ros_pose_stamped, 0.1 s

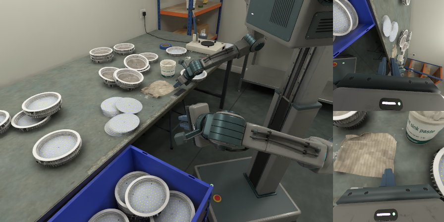R 337 -464 767, 46 -45 -76, -71 -71 0, 0. L 462 173 1002, 24 -83 -51, 10 -50 86, 12. Camera 607 656 1412, -15 -79 -59, -98 19 -1
right_pose: {position: {x: 0.3373, y: -0.4644, z: 0.7667}, orientation: {x: 0.867, y: -0.359, z: 0.319, w: 0.130}}
right_gripper: {position: 0.0000}
left_pose: {position: {x: 0.4625, y: 0.1730, z: 1.0025}, orientation: {x: 0.863, y: 0.104, z: 0.078, w: 0.489}}
left_gripper: {position: 0.0124}

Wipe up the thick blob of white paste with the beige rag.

right_pose: {position: {x: 0.3256, y: -0.4792, z: 0.7649}, orientation: {x: 0.868, y: -0.360, z: 0.315, w: 0.131}}
left_pose: {position: {x: 0.4625, y: 0.1719, z: 1.0027}, orientation: {x: 0.863, y: 0.104, z: 0.078, w: 0.488}}
